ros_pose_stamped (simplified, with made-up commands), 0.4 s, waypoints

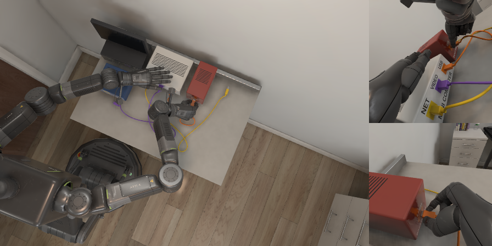R 562 -457 49, 60 -9 -79, -13 -99 1, 2, tips 14 35 123, 15 60 126, 6 45 62, -10 43 56, -22 42 51. L 580 -249 70, 26 -34 -90, -38 83 -42, 29, tips 55 -104 75, 26 -143 97, 4 -153 102, -18 -145 97, -40 -123 85. Base. Camera 271 -523 1363, 14 5 -99, 35 -94 0
right_pose: {position: {x: 0.5619, y: -0.4569, z: 0.0495}, orientation: {x: 0.944, y: -0.061, z: 0.322, w: 0.025}}
right_gripper: {position: 0.0024}
right_thumb: {thumb_x: 0.0142, thumb_y: 0.0353, thumb_z: 0.1231}
right_index: {index_x: 0.0154, index_y: 0.0600, index_z: 0.1259}
right_middle: {middle_x: 0.0065, middle_y: 0.0455, middle_z: 0.0624}
right_ring: {ring_x: -0.0099, ring_y: 0.0430, ring_z: 0.0555}
right_little: {little_x: -0.0219, little_y: 0.0420, little_z: 0.0507}
left_pose: {position: {x: 0.5805, y: -0.2492, z: 0.0696}, orientation: {x: -0.217, y: 0.951, z: -0.198, w: 0.092}}
left_gripper: {position: 0.0293}
left_thumb: {thumb_x: 0.0554, thumb_y: -0.1037, thumb_z: 0.0745}
left_index: {index_x: 0.0264, index_y: -0.1428, index_z: 0.0973}
left_middle: {middle_x: 0.0045, middle_y: -0.1533, middle_z: 0.1017}
left_ring: {ring_x: -0.0182, ring_y: -0.1454, ring_z: 0.0974}
left_little: {little_x: -0.0398, little_y: -0.1230, little_z: 0.0851}
base: {forward: 0.0000, left: 0.0000, turn_left: 0.000}

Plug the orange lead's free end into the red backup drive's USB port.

right_pose: {position: {x: 0.5688, y: -0.4539, z: 0.0514}, orientation: {x: 0.947, y: -0.079, z: 0.308, w: 0.053}}
right_gripper: {position: 0.0000}
right_thumb: {thumb_x: 0.0251, thumb_y: 0.0733, thumb_z: 0.1022}
right_index: {index_x: 0.0257, index_y: 0.0166, index_z: 0.0986}
right_middle: {middle_x: 0.0064, middle_y: 0.0447, middle_z: 0.0632}
right_ring: {ring_x: -0.0102, ring_y: 0.0426, ring_z: 0.0558}
right_little: {little_x: -0.0215, little_y: 0.0420, little_z: 0.0507}
left_pose: {position: {x: 0.5812, y: -0.2492, z: 0.0690}, orientation: {x: -0.217, y: 0.952, z: -0.198, w: 0.091}}
left_gripper: {position: 0.0296}
left_thumb: {thumb_x: 0.0554, thumb_y: -0.1033, thumb_z: 0.0750}
left_index: {index_x: 0.0263, index_y: -0.1429, index_z: 0.0972}
left_middle: {middle_x: 0.0045, middle_y: -0.1538, middle_z: 0.1019}
left_ring: {ring_x: -0.0184, ring_y: -0.1450, ring_z: 0.0976}
base: {forward: 0.0002, left: -0.0001, turn_left: 0.000}
